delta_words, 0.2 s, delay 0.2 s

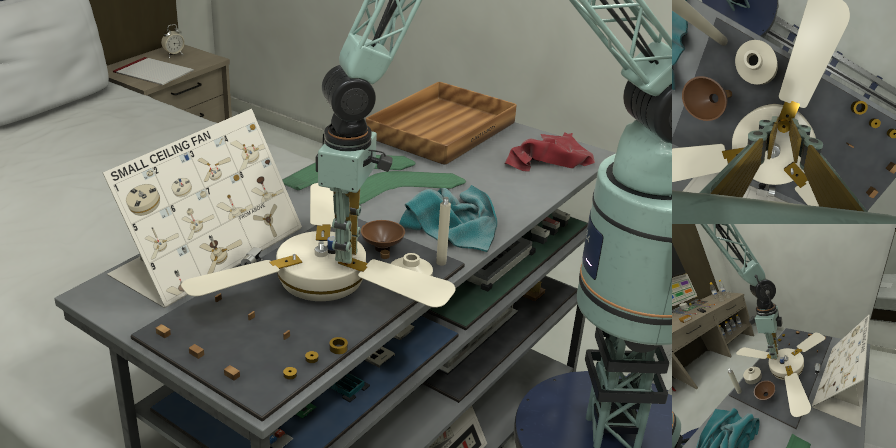R 22 966 1533, 0 100 1, -34 1 -94, 23. Base. Camera 1885, 0 51 86, 100 0 0

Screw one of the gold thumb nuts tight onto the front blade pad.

R right 0 cw 38 close 14 B500500500
